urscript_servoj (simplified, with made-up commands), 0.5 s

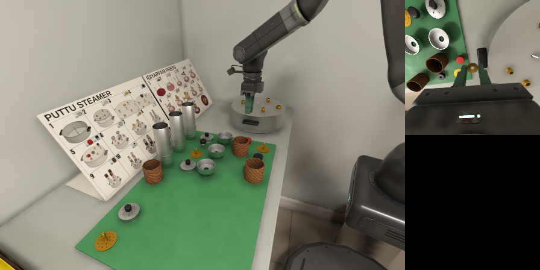R joints 5 40 84 0 56 -14, 561 -111 140, 0 0 -100, 15 -99 0, 27. Torso joints 457. Base. Camera 254 604 468, 53 -68 -50, -80 -59 -4
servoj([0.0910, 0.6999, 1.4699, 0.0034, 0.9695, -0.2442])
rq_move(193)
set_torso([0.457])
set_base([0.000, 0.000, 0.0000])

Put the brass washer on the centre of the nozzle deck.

servoj([0.3021, 0.7717, 1.2506, -0.0022, 1.1159, -0.5063])
rq_move(255)
set_base([0.000, 0.000, -0.0004])
